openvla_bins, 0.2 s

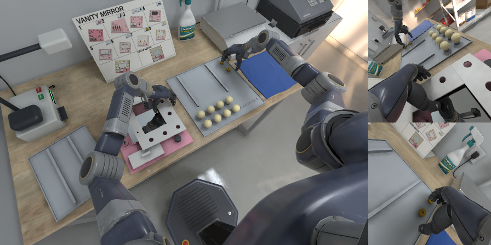R 249 -317 918, -4 44 90, -72 -64 29, 75, tips 15 2 124, 21 91 125, 4 92 125, -13 92 121, -27 90 109. L -92 -74 796, 1 51 86, -86 44 -25, 75, tips 15 -2 125, 21 -92 126, 4 -92 125, -12 -93 121, -27 -93 108. Base. Camera 1611, 3 -44 -90

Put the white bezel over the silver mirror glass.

128 128 128 128 128 128 200 128 128 128 128 128 128 128 128 128 128 128 128 128 128 128 128 130 132 128 128 128 198 128 128 128 128 128 128 128 128 128 128 128 128 128 128 128 128 128 128
